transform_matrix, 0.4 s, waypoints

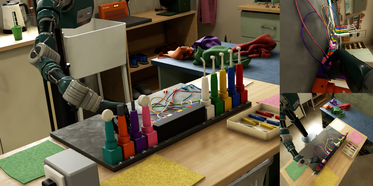R 583 -556 64, 56 -21 -80, 43 90 7, 2, tips 14 34 125, 16 57 125, 6 45 62, -10 43 56, -22 42 50. Base. Camera 1258 -1778 710, -42 84 -34, 91 42 -8
matrix: -0.709 0.432 0.558 0.583 0.384 0.900 -0.208 -0.556 -0.592 0.067 -0.803 0.064; gripper: 0.002; thumb: 0.014 0.034 0.125; index: 0.016 0.057 0.125; middle: 0.006 0.045 0.062; ring: -0.010 0.043 0.056; little: -0.022 0.042 0.050
base: 0.000 0.000 0.000

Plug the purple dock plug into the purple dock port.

matrix: -0.709 0.431 0.557 0.588 0.384 0.900 -0.207 -0.559 -0.591 0.067 -0.804 0.064; gripper: 0.000; thumb: 0.016 0.045 0.121; index: 0.018 0.046 0.121; ring: -0.010 0.044 0.056
